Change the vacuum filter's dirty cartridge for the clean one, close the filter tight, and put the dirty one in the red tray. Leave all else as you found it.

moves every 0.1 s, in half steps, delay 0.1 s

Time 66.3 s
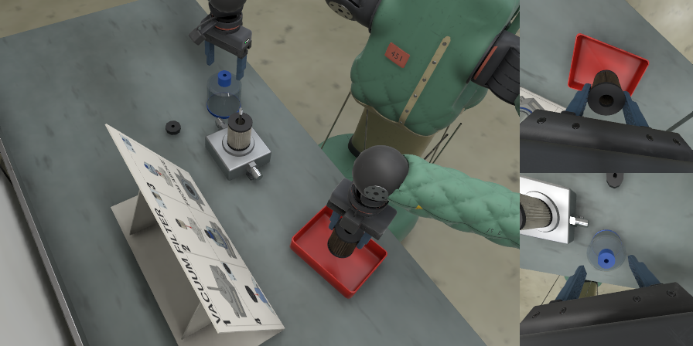C556 R496696455500600500415500553076e462642576 L561700348500600500580500439055e683653319

R501534501
R501532501
R503520500
R503508500
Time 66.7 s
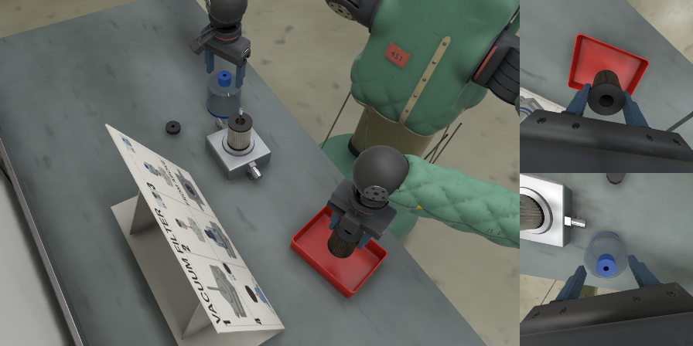C556 R496703455500600500415500553076e461644576 L561700348500600500580500439055e684653319

R503500500
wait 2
R501498501500500500460
R503498500500500500460
R503496500500500500460
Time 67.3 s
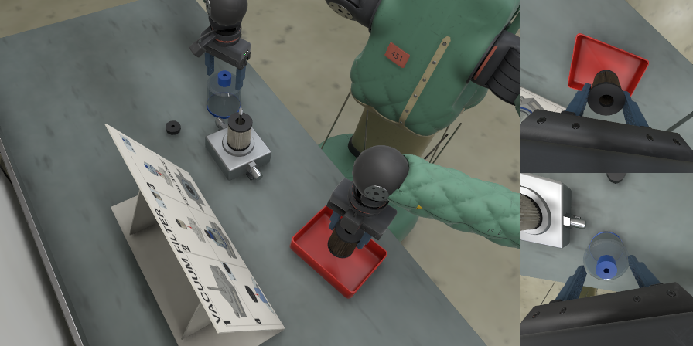C556 R496704455500600500415500553076e461644576 L561700348500600500580500439055e684653319

R503496500500500500460
R501496501500500500460
R501498501499500501464
hold
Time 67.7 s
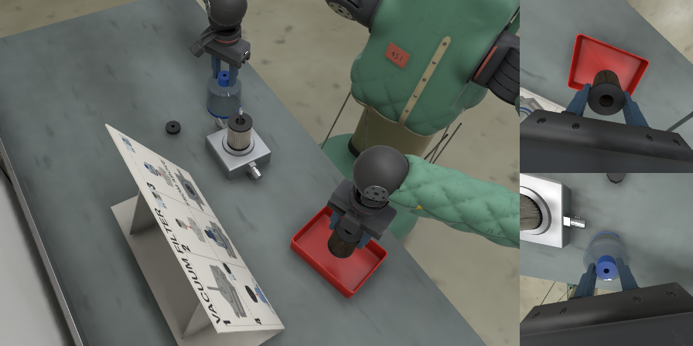C556 R496704455501600500415500553031e461644576 L561700348500600500580500439055e684653319

hold
R503484500
R503464500
R504434498e504476490
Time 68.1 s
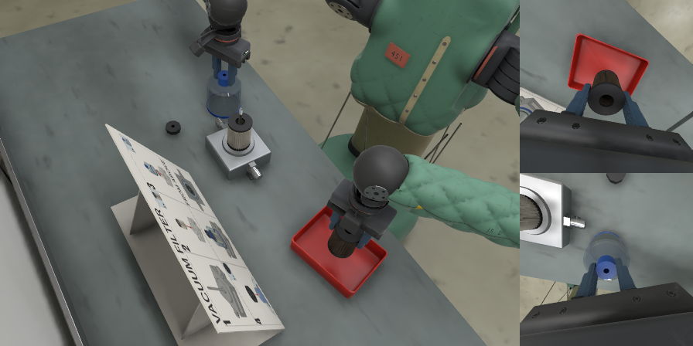C556 R496703455500600500415500553031e461644576 L561700348500600500580500439055e684653319

R505408494e505466483
R509396481e506448467
R514396461
R516402444
